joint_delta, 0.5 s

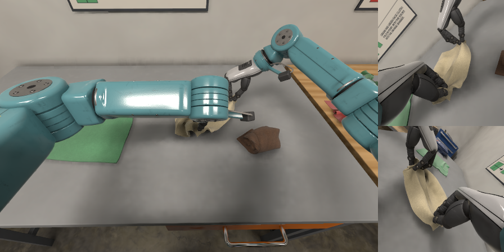R joints 89 25 -62 53 99 -77 -57, 652 -153 888, 1 3 -100, 20 98 3, 0, tips 16 36 125, 21 48 125, 5 50 126. L joints 95 7 -86 102 44 -101 97, 517 -33 887, 3 1 -100, -99 -14 -3, 2, tips 14 -40 124, 21 -55 127, 4 -60 123. Torso joints 205. Base. Head 0 49. Camera 191 0 1256, 66 0 -75, 0 -100 0

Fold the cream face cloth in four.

R518593461760435584821500t505540479i497474485m500486491 L542661541620569604323498t506463479i497530484m500507497 T498 B500500500
